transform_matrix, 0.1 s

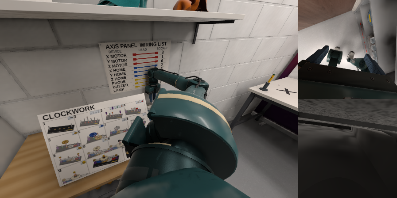R 226 -703 867, 0 0 -100, -49 -87 0, 23. L 292 112 665, 10 -6 -99, 13 -99 7, 110. Base. Head -72 34. Camera 56 -84 1312, 25 -79 -57, -95 -31 0
right matrix: 0.871 -0.492 0.002 0.226 -0.492 -0.871 0.002 -0.703 0.001 -0.002 -1.000 0.867; gripper: 0.023
left matrix: 0.986 0.133 0.103 0.292 0.139 -0.989 -0.056 0.112 0.095 0.069 -0.993 0.665; gripper: 0.110
base: 0.000 0.000 0.000
head: -1.260 0.601

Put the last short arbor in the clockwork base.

right matrix: 0.871 -0.491 0.001 0.226 -0.491 -0.871 0.001 -0.702 0.000 -0.001 -1.000 0.852
head: -1.258 0.601
